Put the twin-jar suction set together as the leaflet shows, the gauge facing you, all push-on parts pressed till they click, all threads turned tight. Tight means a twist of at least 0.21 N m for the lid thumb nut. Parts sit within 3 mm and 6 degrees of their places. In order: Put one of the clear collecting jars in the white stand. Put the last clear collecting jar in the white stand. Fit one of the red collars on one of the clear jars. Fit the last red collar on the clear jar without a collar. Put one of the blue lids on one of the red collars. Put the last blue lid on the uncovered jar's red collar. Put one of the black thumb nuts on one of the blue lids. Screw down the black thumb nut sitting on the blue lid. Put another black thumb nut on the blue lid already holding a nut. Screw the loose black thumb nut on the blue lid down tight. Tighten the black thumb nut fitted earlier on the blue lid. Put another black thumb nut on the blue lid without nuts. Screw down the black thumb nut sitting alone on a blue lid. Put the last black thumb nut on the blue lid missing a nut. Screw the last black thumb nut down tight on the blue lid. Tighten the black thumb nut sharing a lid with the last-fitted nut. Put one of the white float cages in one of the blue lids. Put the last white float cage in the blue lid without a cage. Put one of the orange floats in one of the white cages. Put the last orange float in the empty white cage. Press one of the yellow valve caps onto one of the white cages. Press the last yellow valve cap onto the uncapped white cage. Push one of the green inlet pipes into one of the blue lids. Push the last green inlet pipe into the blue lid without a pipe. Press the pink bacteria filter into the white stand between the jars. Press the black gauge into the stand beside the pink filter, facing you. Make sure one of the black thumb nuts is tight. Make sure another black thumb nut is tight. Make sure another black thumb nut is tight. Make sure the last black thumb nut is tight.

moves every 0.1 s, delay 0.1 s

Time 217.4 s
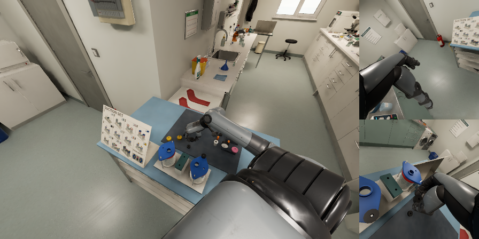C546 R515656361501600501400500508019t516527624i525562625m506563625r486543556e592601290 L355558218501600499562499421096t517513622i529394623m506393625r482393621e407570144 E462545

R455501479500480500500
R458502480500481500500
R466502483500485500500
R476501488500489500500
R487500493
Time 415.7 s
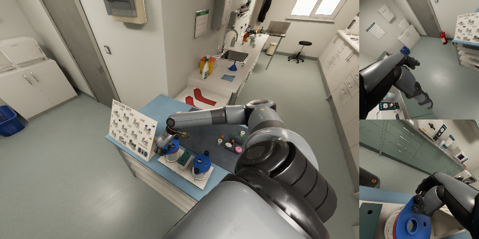C546 R479666349500600501416500446032t516522624i526571625m506571625r487540566e569577332 L355558218501600499562499421096t517513622i529394623m506393625r482393621e407570144 E462545

hold
R500500500500501500500t500503500i500497500m500497500
R500500500500502500500t500506500i500495500m500495500
R500500500500503500500m500495500
R500500500500506500500t500505500i500495500m500495500
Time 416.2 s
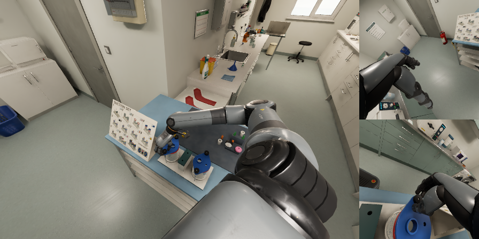C546 R478666349500600500415500448025t516526624i525568625m506568625r487540566e569577332 L355558218501600499562499421096t517513622i529394623m506393625r482393621e407570144 E462545

R500501500500518500500t500504500i500498500m500495500
R501501500500531500500t501500500i500499500m500499500
R501500500500536500500t501506498i500497499m500498499e522500487
R500500499500536500500t502512496i499494498m500496497r500500497e522515480
R499500498500535501500t502516496i499492498m500493497e521529472
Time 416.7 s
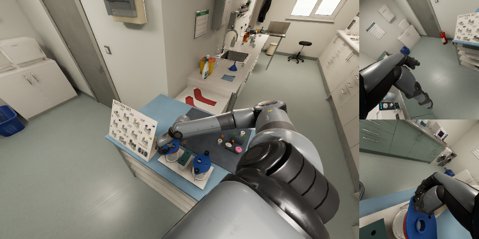C546 R479666350501600500400501491021t516528623i525566625m506565625r487540566e575576329 L355558218501600499562499421096t517513622i529394623m506393625r482393621e407570145 E462545

R499500498501537501500i499492498r500500497
R498500498501543501500t503515496r500500497
R498500498501548500500r500500497
R499500499501552500500r500500497
R499500500501553500500
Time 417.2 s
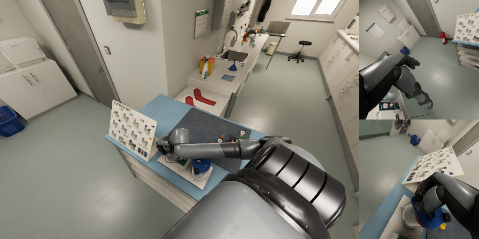C546 R478666349500600499424501565019t515529623i525566625m506564624r487540561e581598309 L355558218500600499562499421096t517513622i529394623m506393625r482393621e406570144 E462545

R498500500501553500500i499492498r500501497
R499500500501554500500e454538472
R499500501501554499500
R499500501500553499500r500501499
R499499501500553499500e440516487
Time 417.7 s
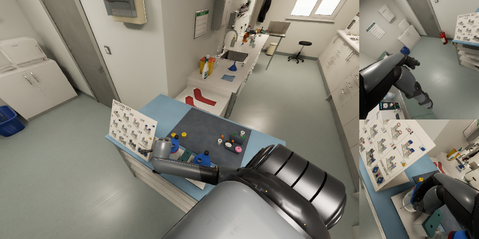C546 R478666350499600500513500599019t516529623i525565625m506564624r487541558e562621291 L355558218501600499562499422096t517513622i529394623m506393625r482393621e407570145 E462545

R499499501500548499500
R500499500500529498500t504515496r500501499
R500499500500510499500
hold
Rt503513496i499493498m500495498
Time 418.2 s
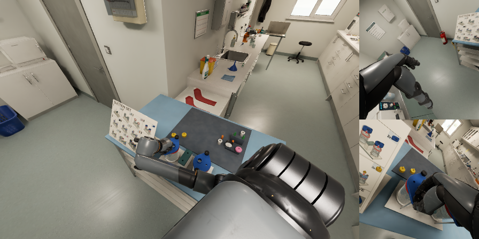C546 R478666350500600500564500577019t516529623i525565625m506564624r486543557e541625286 L355558218501600499562499421096t517513622i529394623m506393625r482393621e407570144 E462545

Rt502510498i500495499m500496499
R500499500500498499500t500503500i500498500m500499500
R500499500500492499500t499500500i500501500m500501500
R500500501499473499500t500499500i500501500m500502500
R500500500499456500500t500498499i500502499m500502499e550491511
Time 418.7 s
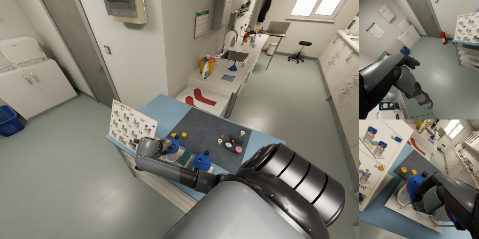C546 R478666350501600500555500583022t516528624i525567625m506565625r486543556e542625287 L355558218501600499562499421096t517513622i529394623m506393625r482393621e407570144 E462545

R501500499500449500500t500498500i500502500m500503500
R502500499499447501500t500495500i500504500m500505500r500499502
R501501499499446501500t500496500r500499505e554471521
R500501499499447501500r500499505
R501500499499447500500r500499505
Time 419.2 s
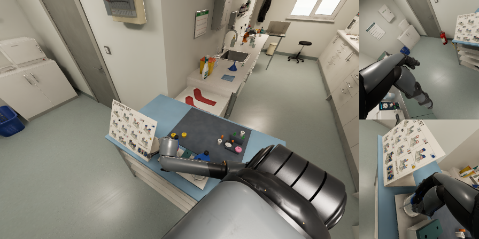C546 R478666350501600500463500593031t516523624i526570625m506571625r487542560e569616295 L355558218501600499562499421096t517513622i529394623m506393625r482393621e407570145 E462545

R501499500499447501500r500499505e529450541
R501499501499449501500r500499505
R501499501499452501500
R501499502499457501500
R502499503499461500500
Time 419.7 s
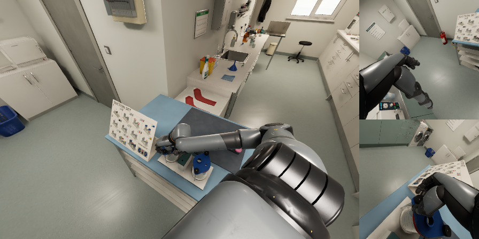C546 R478666349501600500403501523032t516522623i526571625m506571625r487540566e581590317 L355558218500600499562499421096t517513622i529394623m506393625r482393621e407570144 E462545

R502499503499464500500e480470528
R501498502499463500500
R500499500499461500500
R499498499498467500500
R499498499498481500500
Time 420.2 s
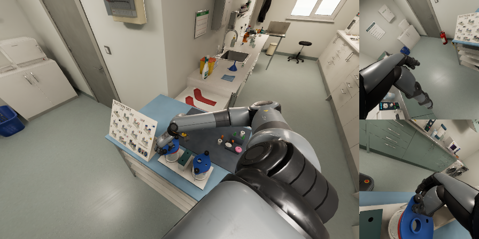C546 R479666350501600501411501455032t516522623i526571625m506571625r487540567e572577330 L355558218501600499562499421096t517513622i529394623m506393625r482393621e407570145 E462545

R499499500
hold
hold
hold
R500500500500501501500t501501500i500498500m500498500
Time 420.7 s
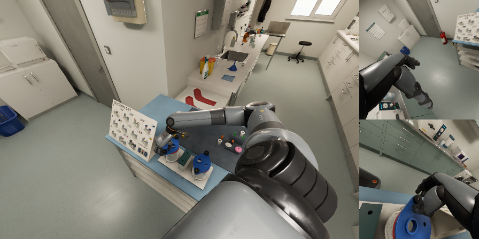C546 R479666349501600500416500446032t516522623i526571625m506571625r487540567e569579331 L355558218501600499562499421096t517513622i529394623m506393625r482393621e407570145 E462545

Rt501505500i499494500m500495500
R501501500501503500500m500495500
R501501500501506500500t500504500i499494500m500495500
R501500500500518500500t500504500i500499500m500495500
R501500501500531500500m500500499
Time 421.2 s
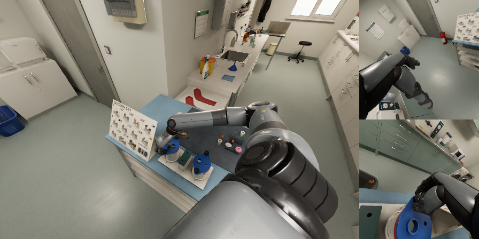C546 R479666349500600500411500454022t517527623i525566625m506566625r487540567e570578331 L355558218501600499562499421096t517513622i529394623m506393625r482393621e407570144 E462545

R501501501500537500500t500499500i500497499m500498499e521499488
R500500500500536501500t500504498i499493498m500496498r500500499
R499500499500535501500t501510497i499490497m500492497r500500497
R499501499500537501500t501514496i499490497m500491497e517538467
R500500499501543501500r500500497
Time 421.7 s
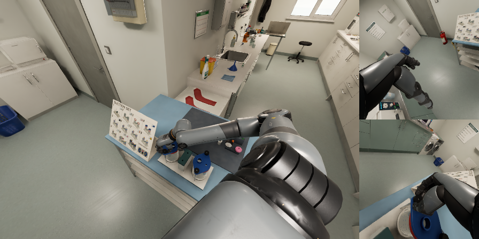C546 R478666349501600499402501518019t517528623i525564624m506565624r487540565e580581324 L355558218501600499562499421096t517513622i529394623m506393625r482393621e407570144 E462545

R500500500501545501500t502514496r500500497
R501500501501536500500r500500497
R501500500501525500500r500500497
R501500501501519500500r500500497
R501500501500518500500
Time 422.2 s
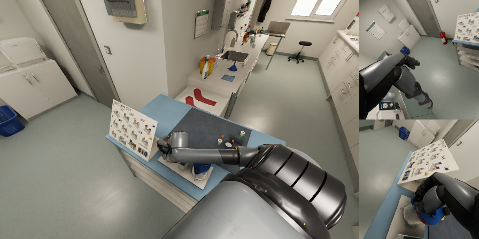C546 R478666350499600500432500573019t516529623i525564624m506565624r487540560e581603305 L355558218501600499562499421096t517513622i529394623m506393625r482393621e407570145 E462545

R501500500500518499500t502511497i499493498m500494498r500501497
R501500500500521499500t502509498i499494498m500495498
R500500500500533500500e475524482
R500500500500546500500t501511497i499492498m500494498r500501499
R500500500501552500500t501512497r500502499
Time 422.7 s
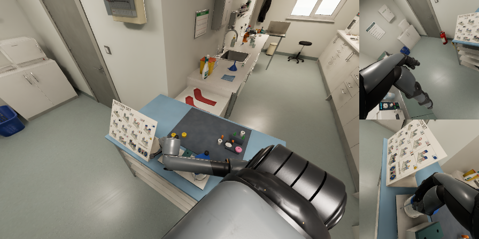C546 R478666350499600499475500597019t518529623i525564624m506564624r487541557e572614296 L355558218501600499562499421096t517513622i529394623m506393625r482393621e407570144 E462545

R500500500501553499500t501514497i499491498m500493498e445523483
R500500500500552499500
R501500500500547499500
R501500499500528499500t501514496
hold
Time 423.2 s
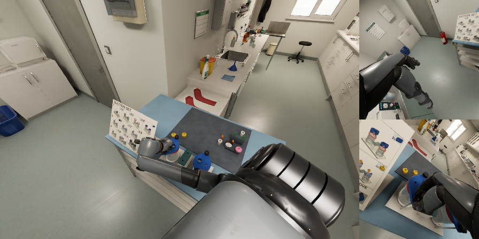C546 R478666350500600500562500579019t517529623i525564625m506564625r486543556e544625287 L355558218501600499562499421096t517513622i529394623m506393625r482393621e407570144 E462545

R501500499500501500500
hold
hold
R500500500500500500500
hold
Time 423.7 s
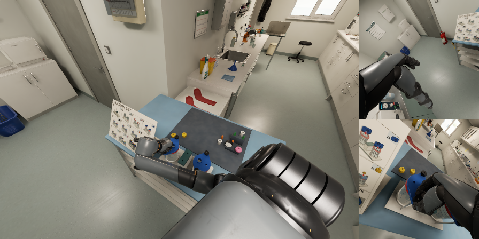C546 R478666350500600501564500576019t517529623i525564625m506564625r486543556e540625286 L355558218501600499562499421096t517513622i529394623m506393625r482393621e407570144 E462545

hold
hold
R501500500500498500500t501511497i499493498m500495498
R501500500500493500500t500504499i500497499m500498499
R501500500499475500500t500499500i500501500m500501500
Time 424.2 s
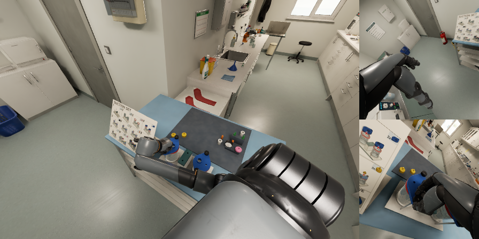C546 R478666350500600501563500578019t517529623i525564625m506564625r486543556e541625287 L355558218501600499562499421096t517513622i529394623m506393625r482393621e407570144 E462545

R501500500499457500500i500501500m500501500
R501500499500448500500t500499500i500502500m500502500e558485514
R501500499500446500500t500498500i500502500m500502500
R501500500500447500500t499495500i501506500m500505500r500499501
R500500500500447501500t499495500i501506500r500499505e548465526
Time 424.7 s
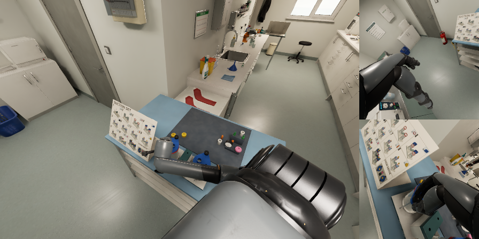C546 R478666350501600500485500599025t517526623i525567625m506567625r486543556e563620292 L355558218501600499562499421096t517513622i529394623m506393625r482393621e407570145 E462545

R500500499499446501500t500497500i500504500
R500499499499446501500i500501500r500499505
R500498500499449501500t500501500r500499505
R500498501499451501500r500499505
R500498502500456501500r500499504
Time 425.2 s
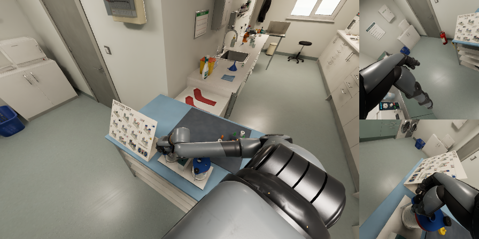C546 R478667349501600500409501541032t517522623i526572625m506571625r487541563e582597311 L355558218501600499562499421096t517513622i529394623m506393625r482393621e407570145 E462545

R501498503500462501500
R502499503499465500500
R501498503499465500500
R499498501499463500500
R498498500499464500500
